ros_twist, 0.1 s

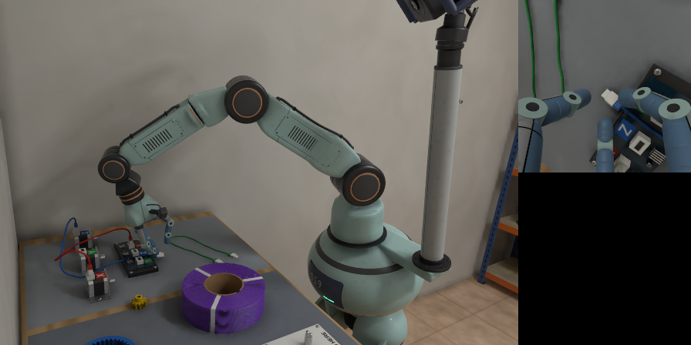R 445 -217 46, -39 2 -92, 92 -6 -39, 33, tips 0 -25 147, 21 13 146, -21 13 147. Base. Camera 717 724 552, -50 -82 -29, -86 51 6

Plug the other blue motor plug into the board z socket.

twist: {linear: {x: -0.022, y: 0.002, z: -0.042}, angular: {x: 0.00, y: 0.00, z: 0.05}}
gripper: {position: 0.034}
thumb: {thumb_x: 0.000, thumb_y: 0.000, thumb_z: 0.000}
index: {index_x: -0.009, index_y: -0.013, index_z: -0.003}
middle: {middle_x: 0.000, middle_y: 0.000, middle_z: 0.000}
cmd_vel: {linear: {x: 0.000, y: 0.000}, angular: {z: 0.00}}
